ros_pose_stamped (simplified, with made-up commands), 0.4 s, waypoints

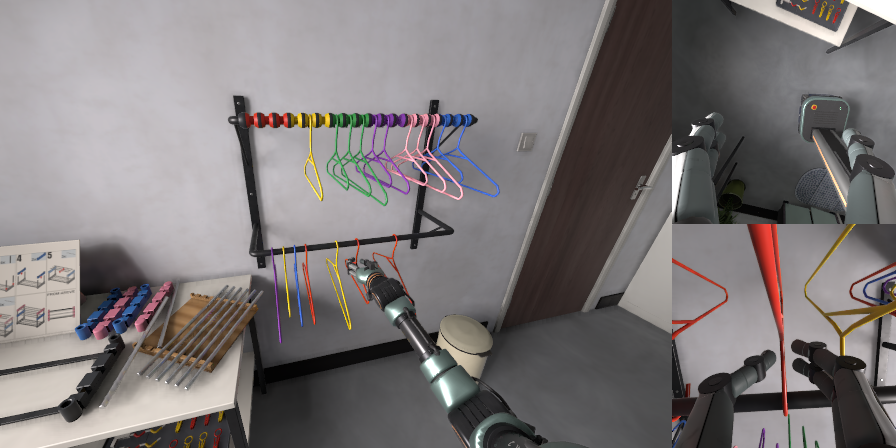R 746 -494 168, 95 -26 -17, 26 97 0, 17, tips 0 -17 146, 12 16 147, -12 17 147. L 350 400 353, 0 0 -100, 0 -100 0, 126, tips 0 75 145, 12 -74 147, -12 -74 147. Base. Head -30 23. Camera 134 -46 642, 80 -46 -39, -50 -87 0
right_pose: {position: {x: 0.7463, y: -0.4942, z: 0.1680}, orientation: {x: 0.101, y: 0.758, z: -0.084, w: 0.639}}
right_gripper: {position: 0.0165}
right_thumb: {thumb_x: 0.0000, thumb_y: -0.0173, thumb_z: 0.1455}
right_index: {index_x: 0.0115, index_y: 0.0160, index_z: 0.1469}
right_middle: {middle_x: -0.0115, middle_y: 0.0166, middle_z: 0.1468}
left_pose: {position: {x: 0.3499, y: 0.3997, z: 0.3528}, orientation: {x: 1.000, y: 0.000, z: -0.002, w: 0.002}}
left_gripper: {position: 0.1261}
left_thumb: {thumb_x: 0.0000, thumb_y: 0.0751, thumb_z: 0.1454}
left_index: {index_x: 0.0115, index_y: -0.0741, index_z: 0.1465}
left_middle: {middle_x: -0.0115, middle_y: -0.0741, middle_z: 0.1465}
base: {forward: 0.0000, left: 0.0000, turn_left: 0.000}
head: {pan: -0.525, tilt: 0.402}

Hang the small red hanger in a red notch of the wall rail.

right_pose: {position: {x: 0.7595, y: -0.5001, z: 0.1664}, orientation: {x: 0.103, y: 0.755, z: -0.088, w: 0.641}}
right_gripper: {position: 0.0066}
right_thumb: {thumb_x: 0.0000, thumb_y: -0.0123, thumb_z: 0.1455}
right_index: {index_x: 0.0115, index_y: 0.0100, index_z: 0.1469}
right_middle: {middle_x: -0.0115, middle_y: 0.0116, middle_z: 0.1468}
left_pose: {position: {x: 0.3492, y: 0.3997, z: 0.3530}, orientation: {x: 1.000, y: 0.000, z: -0.002, w: 0.002}}
base: {forward: 0.0000, left: -0.0001, turn_left: 0.000}
